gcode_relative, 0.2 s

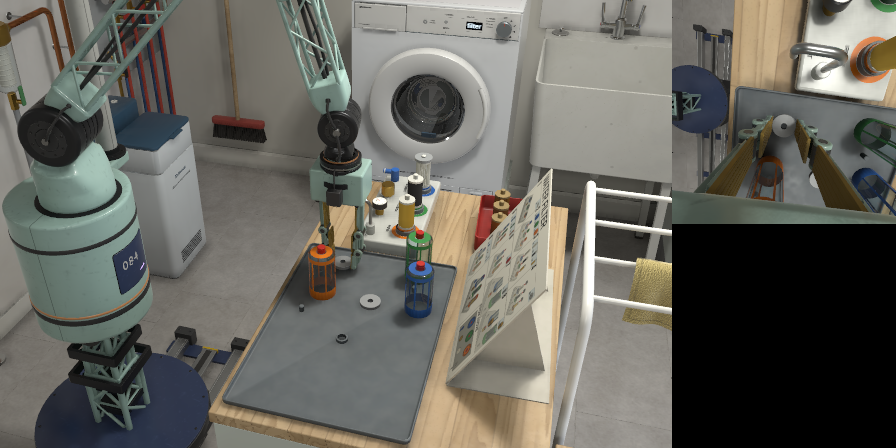R 641 96 37, 1 0 -100, 100 0 1, 45. Base. Camera 1035 -1215 1035, -25 79 -55, 96 29 -2

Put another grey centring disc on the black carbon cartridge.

G91 G1 X1.6 Y3.5 Z31.3 A0.0 B0.0 C0.0 S36.2
